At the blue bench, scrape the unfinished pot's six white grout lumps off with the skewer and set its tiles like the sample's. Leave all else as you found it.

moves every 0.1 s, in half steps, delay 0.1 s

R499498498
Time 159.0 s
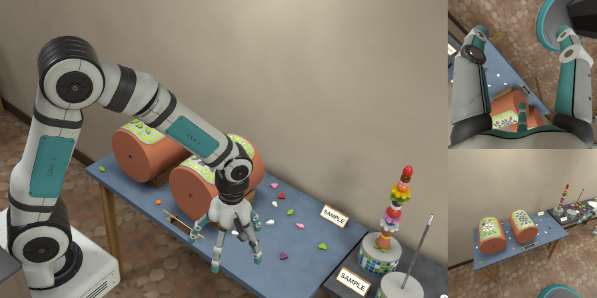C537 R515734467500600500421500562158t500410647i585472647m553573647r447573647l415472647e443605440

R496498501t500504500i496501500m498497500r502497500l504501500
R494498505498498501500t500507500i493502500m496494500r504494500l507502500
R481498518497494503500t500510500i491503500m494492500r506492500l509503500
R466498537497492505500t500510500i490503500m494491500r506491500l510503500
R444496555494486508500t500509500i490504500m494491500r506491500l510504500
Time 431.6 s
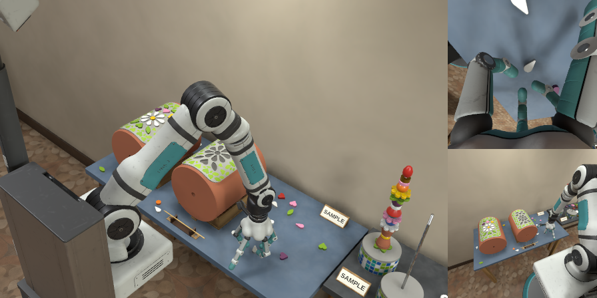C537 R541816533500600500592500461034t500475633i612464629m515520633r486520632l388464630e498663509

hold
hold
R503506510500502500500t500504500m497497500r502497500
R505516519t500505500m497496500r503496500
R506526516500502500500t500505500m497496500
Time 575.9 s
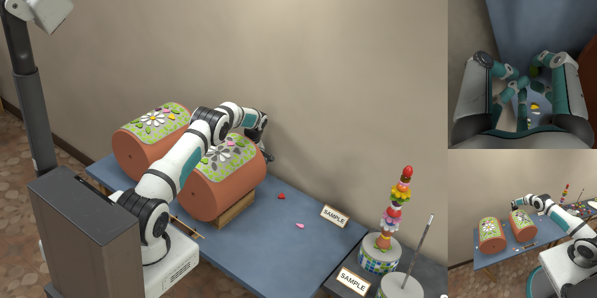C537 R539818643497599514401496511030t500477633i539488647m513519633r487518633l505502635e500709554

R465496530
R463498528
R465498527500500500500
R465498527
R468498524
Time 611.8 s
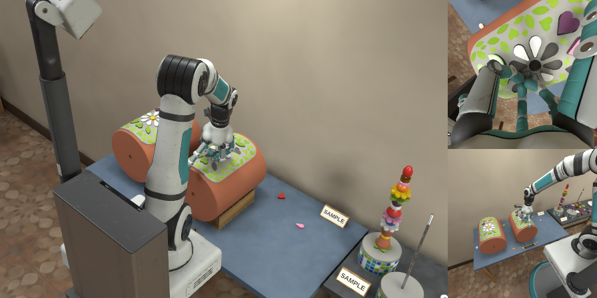C537 R506763586492599507586510449005t500490633i612464629m506508633r493509633l388464630e485642502

R499510498t500505500m496496502r504496501
Rm496497502r505496502
R497510497t500508494i499500501m494495494r506495494l502501502
Rt500516485i497501503m489488487r511489486l506502505
Rt500521478i495502505m485484481r514485480
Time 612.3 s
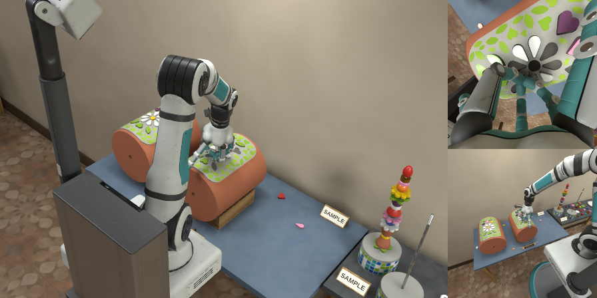C537 R506764586492599507586510449000t500493634i612464629m506504634r494505634l388464630e485642503

R497508497t500517482i496501504m487486485r512487484l504501503
R497504497t500504492i499500500m495498493r505498492l499499499
R502492496498498501500t500488499i503499497m505511500r495511500l495498496
R506476495499496498500t500484501i505499496m507514501r492515502l494498495
R528462493499490496500t500484503m507515503
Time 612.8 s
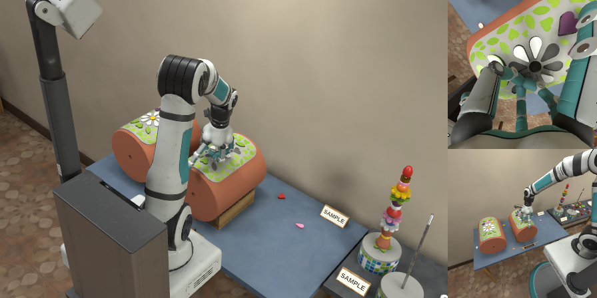C537 R506763586492599506586510450004t500490630i610464632m507506630r493508630l390464631e485642503

R555458485498478494500m505509502r495508502
R577462483496470493500
R583468480495468491500t500499500
R577474480494470492500
R563478481495476494500
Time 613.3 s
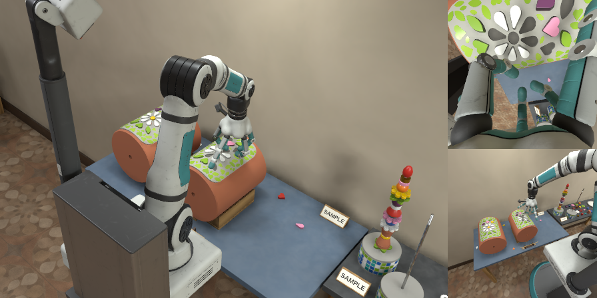C537 R523754583497600502596503471030t500477633i613464629m513518633r486518633l387463629e487641500

R544482487496484495500
R524488491497492497500
R510494494499496498500
R505498496
hold
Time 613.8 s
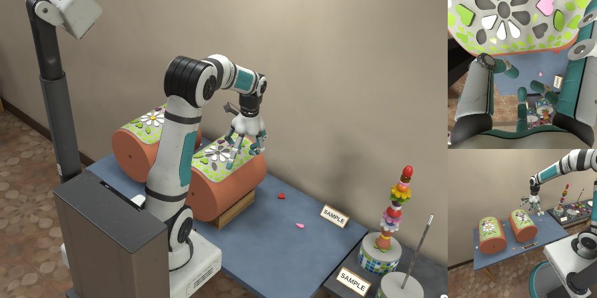C537 R531751581500600500598500481030t500477633i613464629m513518633r486518633l387463629e490642500

hold
hold
B500503500
B501510500
B502521500
B503532500
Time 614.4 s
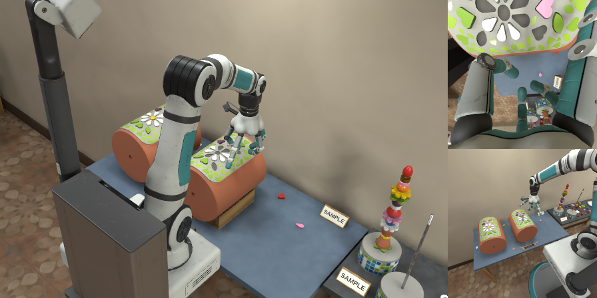C537 R530751582499600500598500481030t500477633i613464629m513518633r486518633l387463629e489642501

B503542500
B504551500
B504557500
B505562500
B505565501
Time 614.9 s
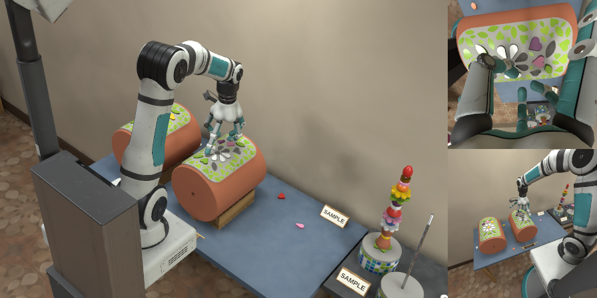C537 R512751601500600500598500481030t500477633i613464629m513518633r486518633l387463629e472642518

B505566501
B505565500
B505562500
B504558500
B504552500
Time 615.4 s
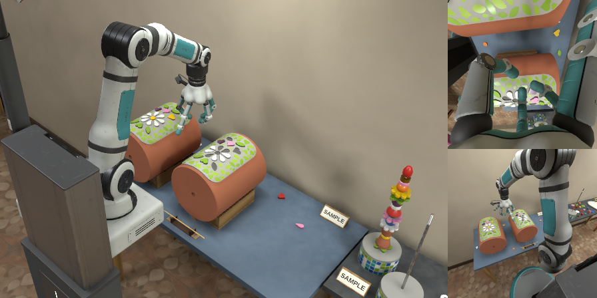C537 R487751626500600500598500481030t500477633i613464629m513518633r486518633l387463629e447642543

B504543500
B503534500
B502524500
B501513500
hold
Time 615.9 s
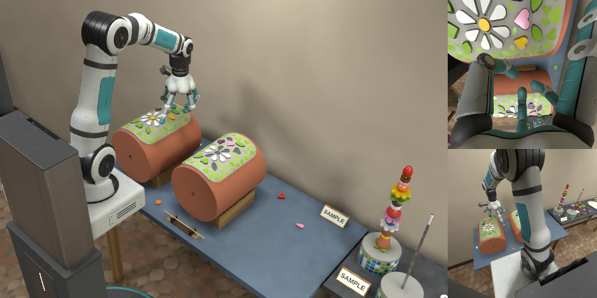C537 R473751639500600500598500481030t500477633i613464629m513518633r486518633l387463629e432642558

hold
hold
hold
hold
hold
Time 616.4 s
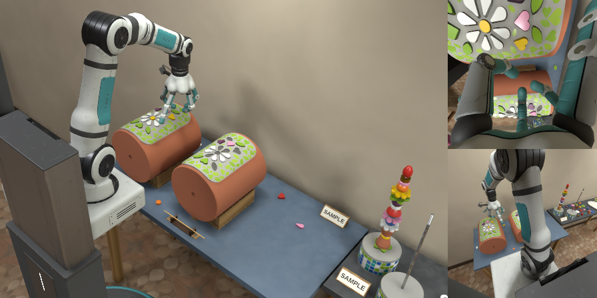C537 R473751639500600500598500481030t500477633i613464629m513518633r486518633l387463629e432642559

hold
hold
R500498497
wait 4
R500498503500496500500t500498500m502502500r499502500
R498500510500492500500
R497504528500480497500
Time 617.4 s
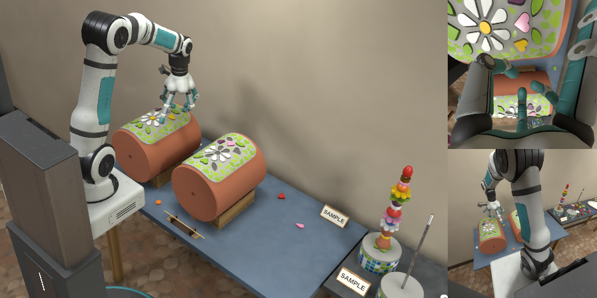C537 R473751640500600499599500483032t500476633i613464629m514519633r486519633l387463629e432642559

R494508549501466494500
R491512573499452493500
R489514590501442492500
R487516600501438489500
R485516601500436487500
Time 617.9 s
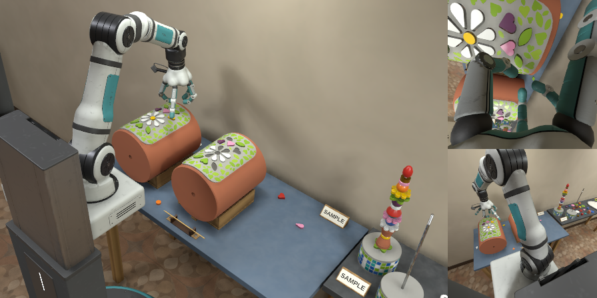C537 R471754659506600500597494523034t500475633i613464629m515520633r485520633l387463629e433647571

R481520599500436487500
R481524599501438486500
R478532599501440486500
R474540597500446487500
R468558587501460492500
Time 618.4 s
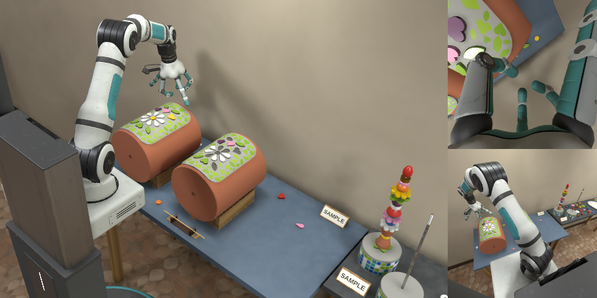C537 R466762687517598505567485572034t500475633i613464629m515520633r485520633l387463629e433660589

R465574576500474497500
R465588564504490505500
R467598551505502509500
R472606539506512513500
R480612529504516515500
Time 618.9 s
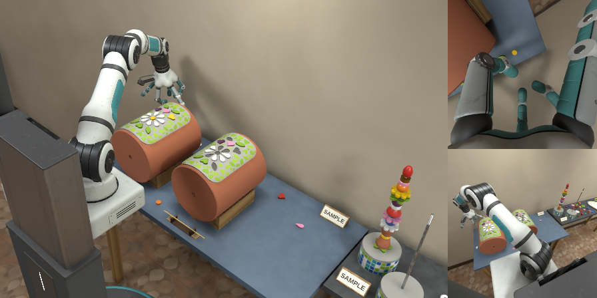C537 R457784705514599508556485581034t500475633i613464629m515520633r485520633l387463629e431680606

R499612514501518517500
R522608498498518517500
R550586479495510512500
R569558464494502508500
R564530462494498505500
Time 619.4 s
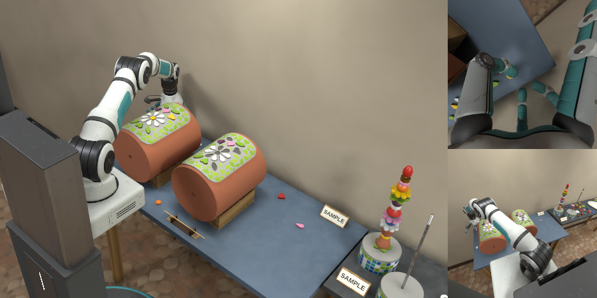C537 R461812706502600504567495574034t500475633i613464629m515520633r485520633l387463629e437702614

R549516465493496504500
R529506476
R514502486497498500500
R505498493
hold
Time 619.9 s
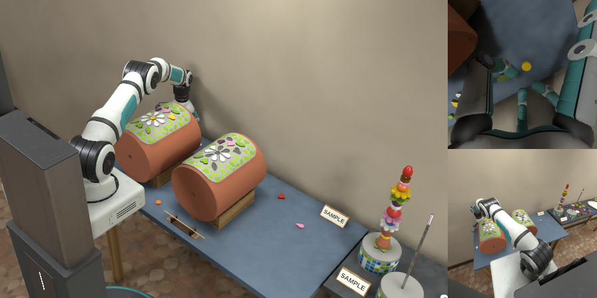C537 R471815700500600500566500576034t500475633i613464629m515520633r485520633l387463629e443705613

hold
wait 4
R488506502t500504500m498497500r502497500
R478518505501500502500t500506500m497496500r503496500
R478526505m497496500r503496500
R487526503t500505500m497496500r503496500
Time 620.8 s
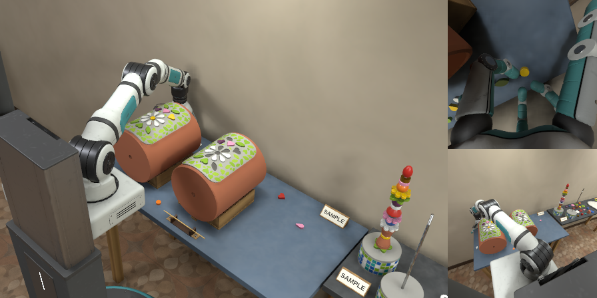C537 R468819701500600500565500576028t500479633i613464629m513518633r487518633l387463629e442707614

R494522499t500505500m497496500r503496500
R499514498t500505500m497496500r503496500
R500504497t500505500m496496500r503496500
Rt500505500m496496500r503496500
Rt500500499m497495500r500500499
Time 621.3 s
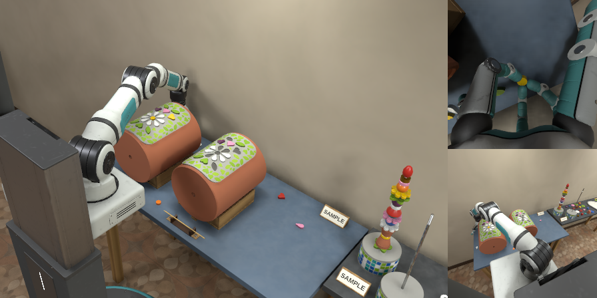C537 R467823701500600500565500576015t500486633i613464629m509513633r491513633l387463629e442711615

R500500497t500502498i499500500m499498498r501498498l501500501
Rt500504496i497500502m498497496r502496496l504501504
Ri496501504l506502505
Ri494502505r502497498
Ri494502505m499499499l504502503
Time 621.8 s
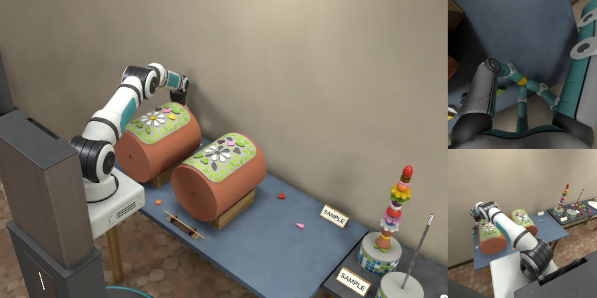C537 R467823701500600500565500576014t500486633i610464631m509511632r491513632l391464633e442711615

Ri494502505l505502504
Ri494502504l506502504
hold
R500494497i496501502l504501503
R497488500
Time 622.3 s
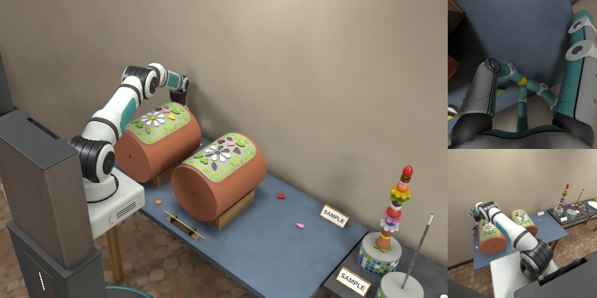C537 R467823701500600500565500576014t500486632i601467638m509512633r491513632l398467638e442711615

R486470509504504502500i498501502m498497498l503501502
R476448518508508504500i496501503l505502503
R467424523512510505500i495502503l505502503
R465406521514510507500i494502503r502497498l506502503
R481390511512506508500i495502503l505502503
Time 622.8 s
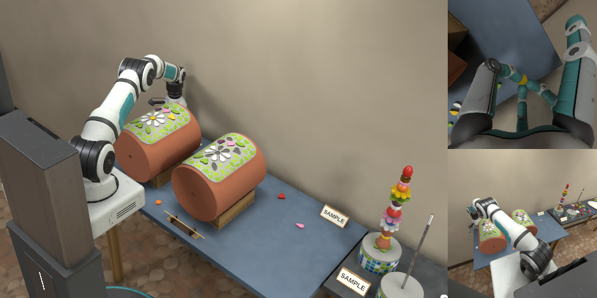C537 R461810706497600507570497572014t500486632i596469641m509512633r491513633l404469641e440703614

R500384497511502507500
R521384482508496504500i497501502m497497497l503501502
R534390469507494502500
R544400453504494502500
R551408439501494502500
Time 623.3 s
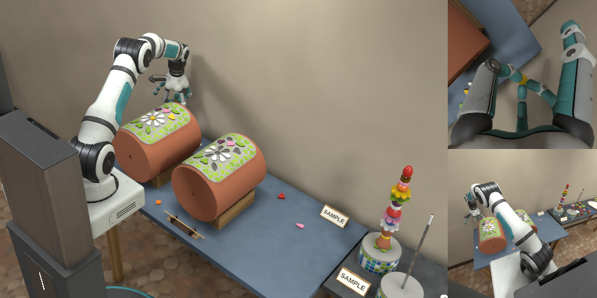C537 R464781703493599515569494572014t500486632i592470644m509512633r490513633l409471644e440681605

R552420425498494501500
R553434414498494501500i498500501m497496497r503496497l501500500
R553448404496494501500t500504497m497496496
R552458397494496499500t500505497r504496497l501500500
R548468392493498501500i499501500
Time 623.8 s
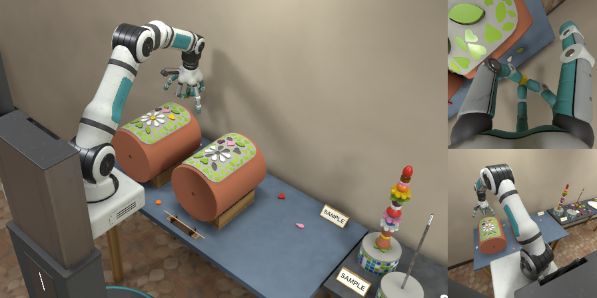C537 R479763681491599514565495576014t500486632i590470645m509512633r490513633l410471645e444663589

R545476389493498501500
R544484387492498499500t500505496
R542488384492498499500
R539490384492498499500
R539492384492500499500
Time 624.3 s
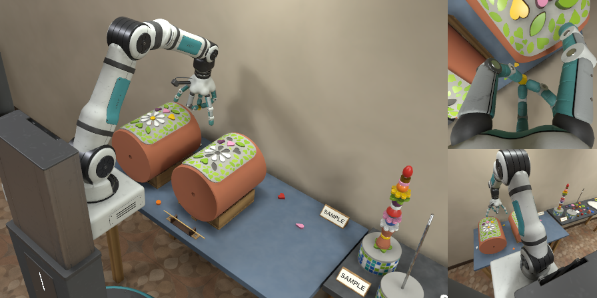C537 R491758651491599508564499577014t500486633i589471645m509512632r491513633l410471645e444651572

R539496384493500498500
R537496383495500497500
R536496381495502494500
R535496382495502494500
R532498385495502494500
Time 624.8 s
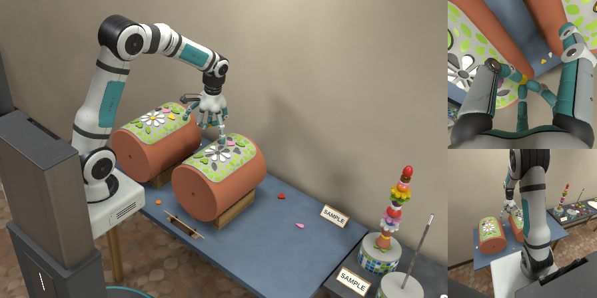C537 R501757620494600504564501576014t500486633i589471645m509512632r491513633l410471645e442644557

R530500389495502494500
R523500405495502494500m498497498r502495496l501500500
R517500426
R511500454497500497500
R506498476t500504497m499498499r502496497
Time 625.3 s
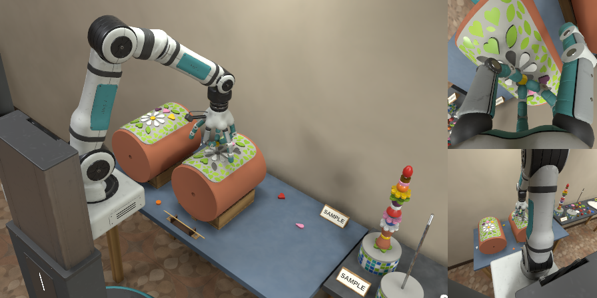C537 R507758596498600501565500576014t500486633i589471645m509512632r491513633l411471645e438640546

R501498492499500498500l499500500
Ri501499500l498500500
hold
hold
hold
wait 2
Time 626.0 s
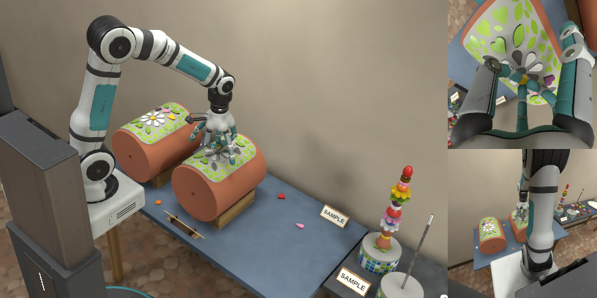C537 R508757594499600500565500576014t500486633i590470645m509512633r491513633l409471645e438640545

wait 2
R500504497
R502510496
R501516494
R500518497500500497500
R500518497
R499516498
